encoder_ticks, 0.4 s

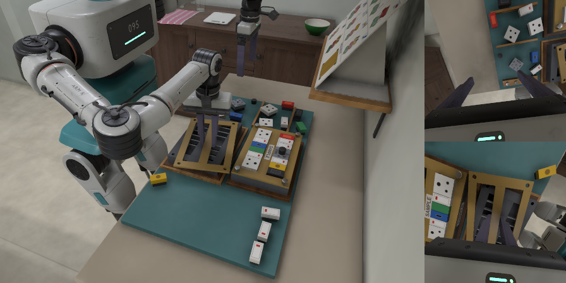R joints 79 23 -83 107 -99 95 -20, 393 -47 73, 0 1 -100, -97 -23 0, 24. L joints 97 71 -86 117 97 -99 47, 387 325 159, 0 1 -100, 0 -100 -1, 128. Torso joints 353. Base. Camera 683 -689 658, -30 71 -64, 92 39 0
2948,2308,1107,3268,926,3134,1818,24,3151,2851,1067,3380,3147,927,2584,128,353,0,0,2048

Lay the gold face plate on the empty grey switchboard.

2950,2283,1115,3268,930,3147,1954,0,3151,2851,1066,3380,3147,927,2584,128,353,0,0,2048
